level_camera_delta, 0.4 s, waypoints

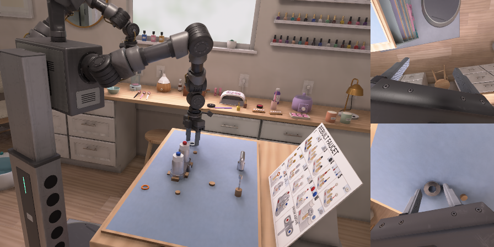R 71 589 1288, 0 100 0, 62 0 -79, 54. L -277 319 1589, 0 100 0, -83 0 56, 110. Base. Camera 619, 2 36 93, 100 -6 0

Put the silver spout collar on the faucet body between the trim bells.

R500507499 L500500500 B500500500
